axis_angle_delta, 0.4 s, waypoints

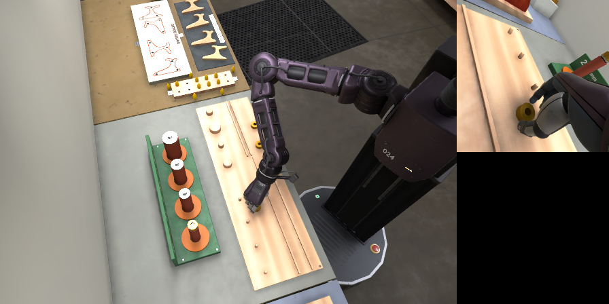R 413 -223 21, 0 0 -100, 97 22 0, 21, tips 12 16 104, 13 62 106, 6 37 62, -8 34 55, -18 33 50. Base. Camera 761 17 1028, -35 -39 -85, -75 66 1

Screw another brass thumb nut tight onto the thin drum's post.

position: 0.0 0.0 -0.6; rotation: 0.11 0.20 -0.97 0.1; gripper: 1.3; thumb: 0.0 0.4 0.0; index: 0.0 -0.6 -0.1; middle: 0.0 0.0 -0.1; ring: 0.0 0.0 0.0; little: 0.0 0.0 0.0
base: 0.0 0.0 0.0
